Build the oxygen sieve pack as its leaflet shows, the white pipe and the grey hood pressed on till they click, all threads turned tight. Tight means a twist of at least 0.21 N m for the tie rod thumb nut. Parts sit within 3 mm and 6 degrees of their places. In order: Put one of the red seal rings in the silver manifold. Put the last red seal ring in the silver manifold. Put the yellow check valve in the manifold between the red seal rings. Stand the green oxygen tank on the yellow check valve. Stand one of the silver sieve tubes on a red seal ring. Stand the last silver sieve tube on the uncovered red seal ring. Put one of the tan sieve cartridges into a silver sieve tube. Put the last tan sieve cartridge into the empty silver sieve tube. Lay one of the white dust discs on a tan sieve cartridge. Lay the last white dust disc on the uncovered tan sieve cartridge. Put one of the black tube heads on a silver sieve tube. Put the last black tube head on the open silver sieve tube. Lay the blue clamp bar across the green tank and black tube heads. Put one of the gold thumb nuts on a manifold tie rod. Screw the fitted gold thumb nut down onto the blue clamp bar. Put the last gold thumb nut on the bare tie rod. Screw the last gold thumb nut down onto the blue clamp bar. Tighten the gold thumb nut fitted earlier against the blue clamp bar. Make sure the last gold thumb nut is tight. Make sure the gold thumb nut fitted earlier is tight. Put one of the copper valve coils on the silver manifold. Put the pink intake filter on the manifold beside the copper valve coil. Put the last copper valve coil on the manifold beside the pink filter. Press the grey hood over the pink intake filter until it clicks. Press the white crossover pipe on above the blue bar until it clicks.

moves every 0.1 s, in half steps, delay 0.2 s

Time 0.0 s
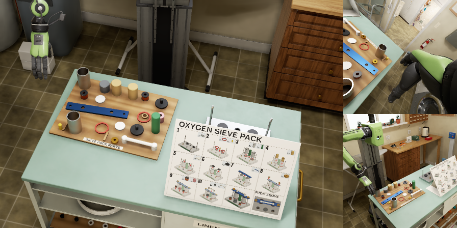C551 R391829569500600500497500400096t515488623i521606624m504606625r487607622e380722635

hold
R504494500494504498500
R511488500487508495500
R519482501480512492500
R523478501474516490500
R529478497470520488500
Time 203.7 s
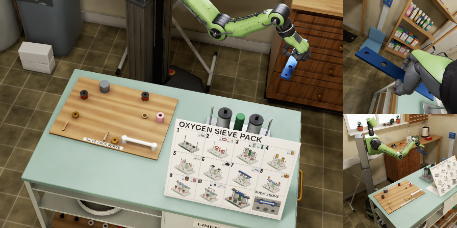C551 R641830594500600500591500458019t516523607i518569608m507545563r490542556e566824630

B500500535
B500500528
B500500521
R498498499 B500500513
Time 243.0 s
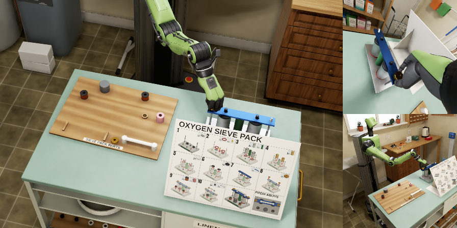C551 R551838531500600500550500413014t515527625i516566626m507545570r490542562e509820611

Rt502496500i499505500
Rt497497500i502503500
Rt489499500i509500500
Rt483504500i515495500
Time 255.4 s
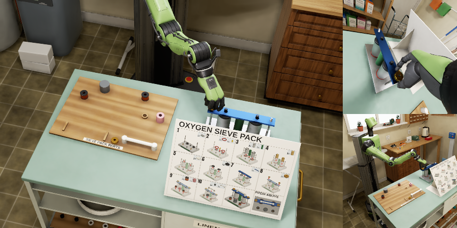C551 R551839531500600500550500413012t499528625i532564626m507545570r490542562e509821611

Rt511513498i493487496
Rt511508499i494491497
Rt511507499i494492497
Rt511507499i493492497
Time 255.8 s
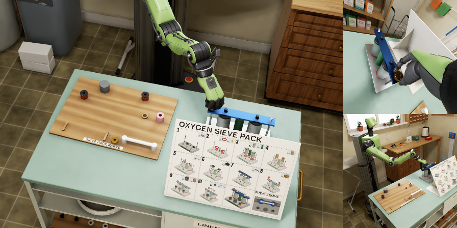C551 R551839531500600500549500413004t501534625i530559625m507545570r490542562e509821611

Rt512508498i493492496
Rt512509497i492491496
Rt513510497i493490496
Rt512511496i493489496
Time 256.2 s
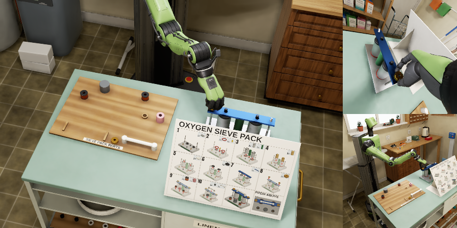C551 R551839531500600500550500413010t506529625i524563626m507545570r490542562e509821611

Rt511513496i495488496
Rt509514496
Rt504499500i498501500
Rt502496500i499504500
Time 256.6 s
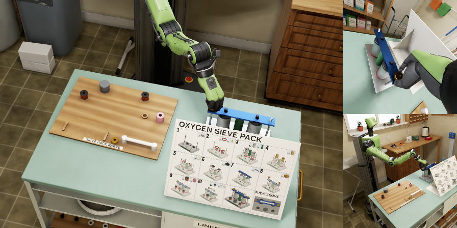C551 R551839531500600500550500413014t515527625i515566625m507545570r490542562e509821611

Rt501496500i499505500
Rt495497500i504503500
Rt488501500i511499500
Rt483505500i516494500
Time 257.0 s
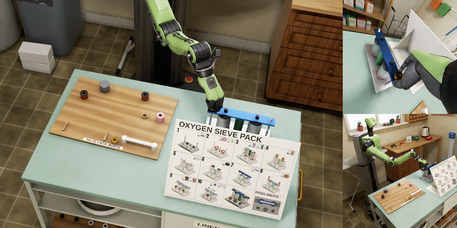C551 R551839532500600500550500413020t516523625i515571626m507545570r490542562e509821611

Rt485508500i514492500
Rt494509499i506492499
Rt504511499i498490498
Rt510513499i493487497
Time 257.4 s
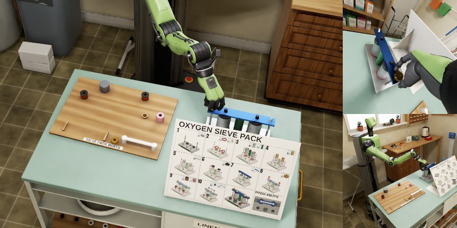C551 R551839531500600500550500413009t498530625i533563626m507545570r490542562e509821611

Rt511508500
Ri494491498
Rt511507499i493492497
Rt512508498i493492496
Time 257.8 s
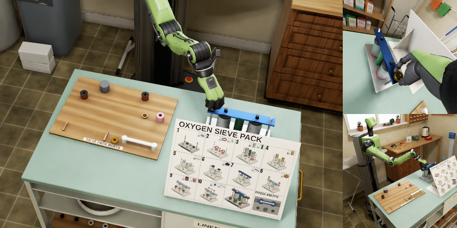C551 R551839531500600500550500413005t501533625i530560626m507545570r490542562e509821611

Rt512508498i492491496
Rt513510497i493491496
Rt513511496i493490496
Rt512512496i495489496
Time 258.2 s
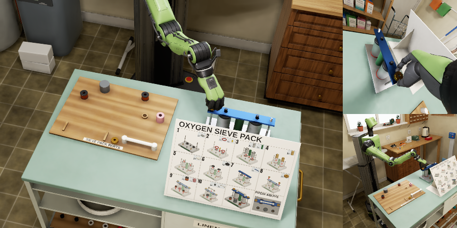C551 R551839531500600500550500413011t507529625i523564626m507545570r490542562e509821611

Rt510513496i497488496
Rt504500500i497500500
Rt503497500i498503500
Rt502495500i499504500
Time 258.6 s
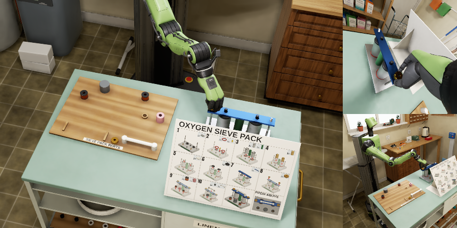C551 R551839531500600500550500413014t516527625i516567626m507545570r490542562e509821611

R500500500t498496500i501503500
Rt491499500i508501500
Rt484504500i514496500
Rt483508500i515493500
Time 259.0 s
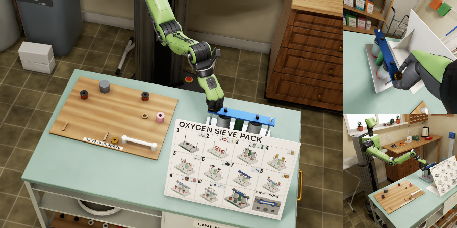C551 R551839531500600500550500413021t514522625i518570626m507545570r490542562e509821611

Rt490509500i509492500
R500500500t500510499i501491498
Rt508513499i494488497
Rt510512498i493488496
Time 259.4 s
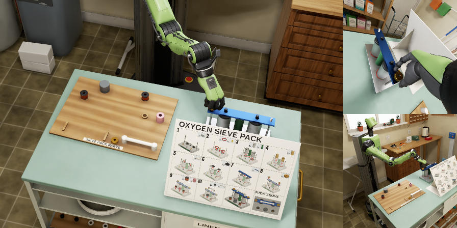C551 R551839531500600500550500413006t499532625i532561625m507545570r490542562e509821611

Rt511507500i494491498
Rt511507499
Rt512507499i494492497
Rt512508498i493491496
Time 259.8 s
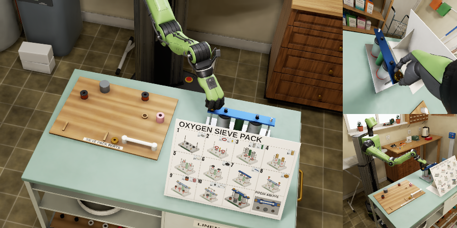C551 R551839531500600500550500413006t502532625i529561626m507545570r490542562e509821611

Rt513509497i492491496
Rt513510496i492490496
Rt512512496i493489496
Rt511513496
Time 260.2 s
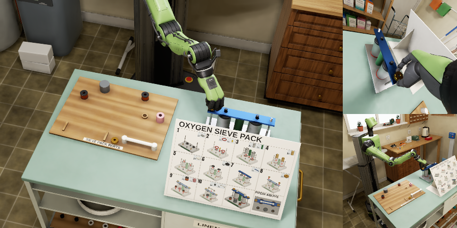C551 R551839531500600500550500413012t509528625i521565626m507545570r490542562e509821611

hold
Rt503499500i499502500
Rt502496500i499505500
Rt500496500
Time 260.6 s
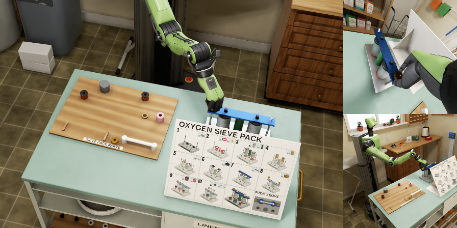C551 R551839531500600500550500413014t517527625i515566626m507545570r490542562e509821611

Rt494497500i505502500
Rt486501500i512498500
Rt482506500i516494500
Rt487509500i513492500
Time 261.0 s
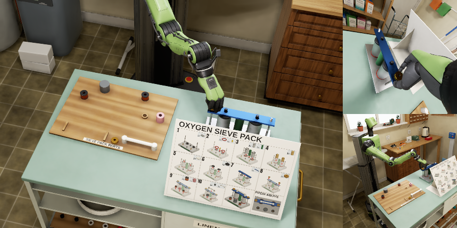C551 R551839531500600500550500413020t511523625i521570626m507545570r490542562e509821611

Rt496510499i504491499
Rt505512499i496489498
Rt510512499i493487497
Rt511508500i494491498
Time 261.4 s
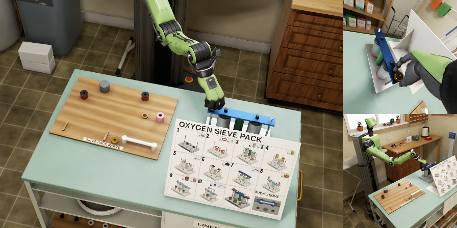C551 R551839531500600500550500413004t499533624i531560625m507545570r490542562e509821611

Rt511507499
Rt512507499i494492497
Rt512508498i493491496
Rt512509498i492491496
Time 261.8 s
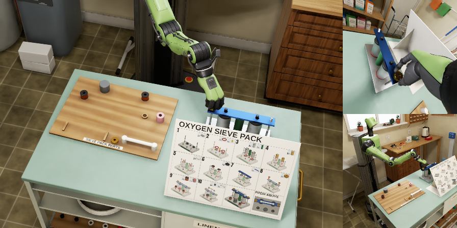C551 R551839531500600500550500413007t503532625i529561626m507545570r490542562e509821611

Rt513510497i492491496
Rt512511496i493490496
Rt512513496i495488496
hold
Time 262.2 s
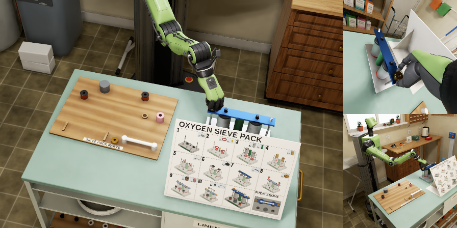C551 R551839531500600500550500413013t511528625i519565626m507545570r490542562e509821611

Rt504500500i498501500
Rt502497500i499504500
Rt502495500i499504500
Rt497496500i502503500
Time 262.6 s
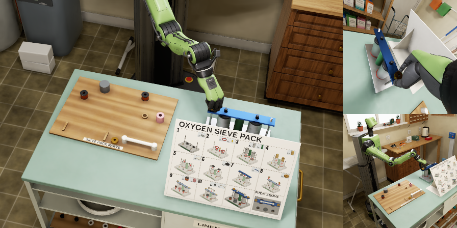C551 R551839531500600500550500413016t517526625i515568626m507545570r490542562e509821611

Rt489500500i509500500
Rt483505500i515496500
R500500500t484508500i515492500
Rt492509499i508492499
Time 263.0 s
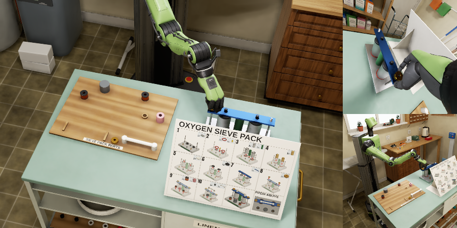C551 R551839531500600500550500413018t506524625i524569626m507545570r490542562e509821611

Rt502511499i499490498
Rt509513499i494488497
Rt510512499i493488497
Rt511507500i494491498
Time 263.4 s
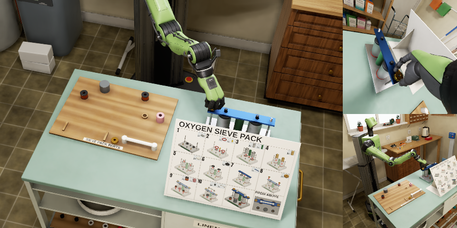C551 R551839531500600500550500413004t500534625i530559625m507545570r490542562e509821611

Rt512507499i494492497
Rt512507498i493492496
Rt513508498i493491496
Rt513509497i493491496
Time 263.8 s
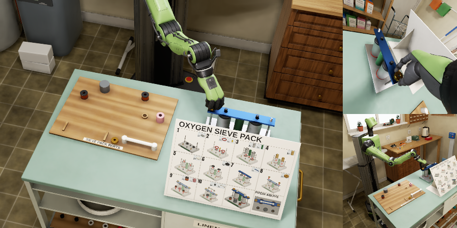C551 R551839531500600500550500413008t503531625i527562626m507545570r490542562e509821611

Rt512511496i493490496
Rt512512496i494489496
Rt510513496
Ri499487497
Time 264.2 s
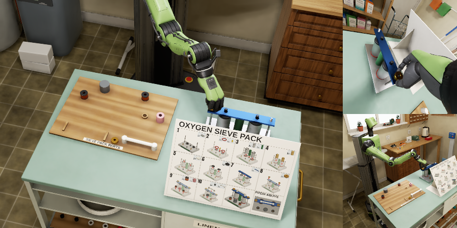C551 R551839531500600500550500413013t512527625i518566626m507545570r490542562e509821611

Rt503498500i498502500
Rt502495500i499505500
Rt499495500i500504500
Rt493498500i507502500
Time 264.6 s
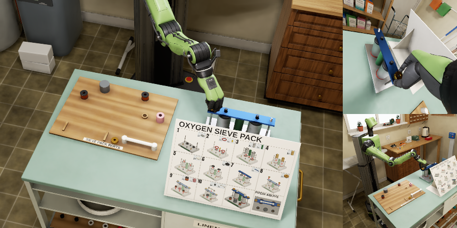C551 R551839531500600500550500413017t517525625i515568626m507545570r490542562e509821611

Rt485503500i513497500
Rt483507500i516493500
Rt489509500i511492500
R500500500t498510500i502491499
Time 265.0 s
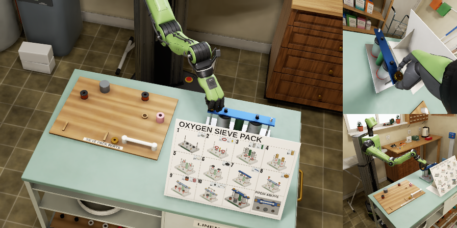C551 R551839531500600500550500413016t503525625i528567626m507545570r490542562e509821611

Rt506512499i495489497
Rt510512498i493487496
Rt511508499i494491497
hold
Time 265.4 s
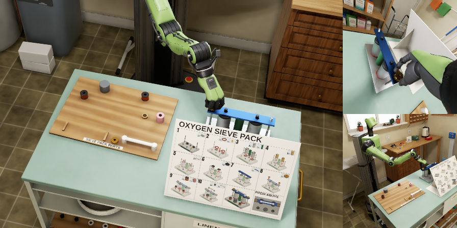C551 R551839531500600500550500413004t500534624i530559625m507545570r490542562e509821611

Rt512507499i494492497
Rt512508498i493492497
Rt513509497i492492496
Rt513510497i492491496
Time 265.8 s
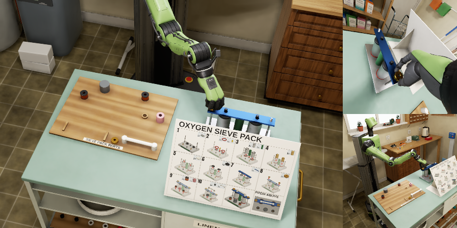C551 R551839531500600500550500413009t504530625i527562626m507545570r490542562e509821611

Rt512512496i493489496
Rt510513497
Rt508514496
Rt503499499i498501500
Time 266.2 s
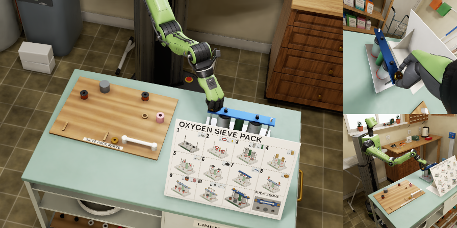C551 R551839531500600500550500413014t514527625i516566625m507545570r490542562e509821611

Rt503496499i499504500
Rt501496500i499505500
Rt496497500i504503500
Rt488501500i511499500
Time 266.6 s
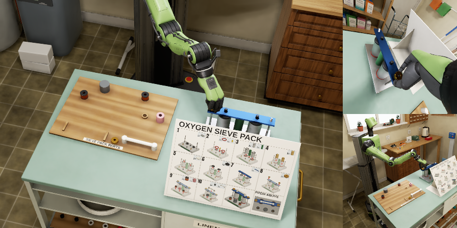C551 R551839531500600500550500413019t517524624i515569625m507545570r490542562e509821611

Rt483505500i516494500
Rt485508500i514492500
Rt494509500i506492499
Rt503511500i497490498
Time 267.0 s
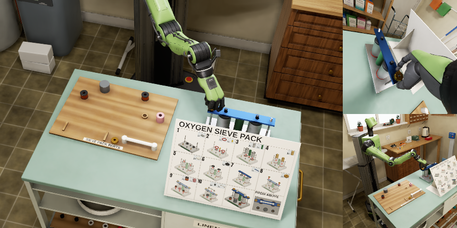C551 R551839531500600500550500413014t500527625i531565626m507545570r490542562e509821611

Rt509513499i492487497
Rt511509500
Ri494491497
Rt511508499i494492497
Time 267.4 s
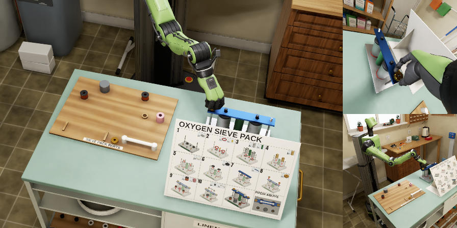C551 R551839532500600500550500413004t500533625i530560626m507545570r490542562e509821611

Rt512508498i493492497
Rt513509497i493491496
Rt513510497i493491496
Rt512512496i493490496
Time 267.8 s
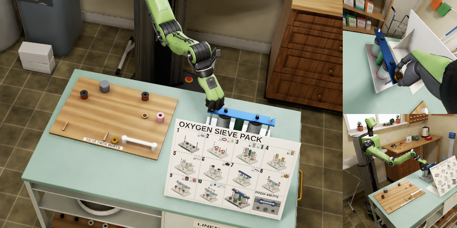C551 R551839531500600500550500413010t506529625i525563626m507545570r490542562e509821611

Rt511513496i494489496
Rt510514496
Rt504500500i498500500
Rt502497499i499503500
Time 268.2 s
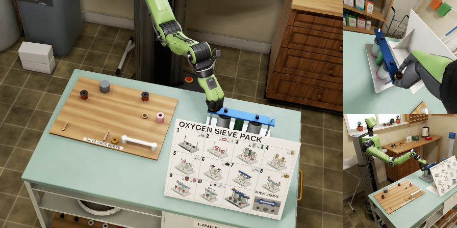C551 R551839531500600500550500413014t516527625i515566625m507545570r490542562e509821611

Rt501495499i499504500
Rt498496500i501503500
Rt491499500i508501500
Rt484504500i514497500
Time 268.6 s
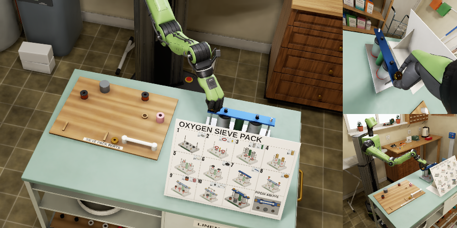C551 R551839531500600500550500413020t517523624i515570626m507545570r490542562e509821611

R500500500t483508500i516493500
Rt490509500i510492500
Rt500510500i501490499
Rt508512499i494488497
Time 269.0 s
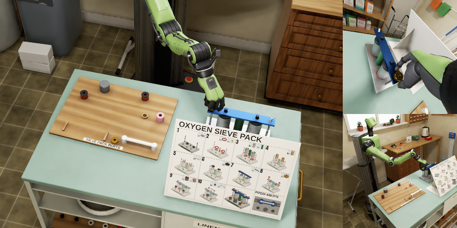C551 R551839531500600500550500413011t498529625i532564626m507545570r490542562e509821611

Rt510512498i492487496
Rt511508499i494491497
hold
Rt511508499i494492497
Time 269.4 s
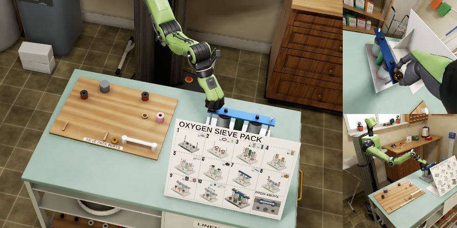C551 R551839532500600500550500413005t501533624i529560625m507545570r490542562e509821611

Rt512508499i494492497
Rt512509498i493491496
Rt512510497i494491496
Rt511511497i494490496
